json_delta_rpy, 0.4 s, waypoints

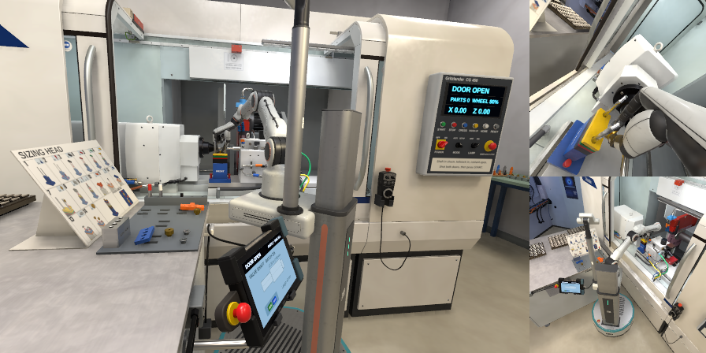R 691 -377 1096, 8 0 -100, 81 59 6, 0, tips 21 52 176, 23 79 178, 9 64 89, -15 61 79, -32 60 72. Base. Camera -393 911 1273, 49 -85 -20, -86 -51 4

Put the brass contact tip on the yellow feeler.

{"arm": {"position": {"x": 0.2, "y": -0.1, "z": -10.3}, "rotation": {"roll": 0.1, "pitch": 0.2, "yaw": 0.1}, "thumb": {"thumb_x": 3.3, "thumb_y": 22.0, "thumb_z": -7.4}, "index": {"index_x": 3.8, "index_y": -21.8, "index_z": -8.4}, "middle": {"middle_x": -0.1, "middle_y": 0.0, "middle_z": 0.0}, "ring": {"ring_x": 0.5, "ring_y": -0.2, "ring_z": 0.4}, "little": {"little_x": 0.9, "little_y": -0.6, "little_z": 0.4}}}
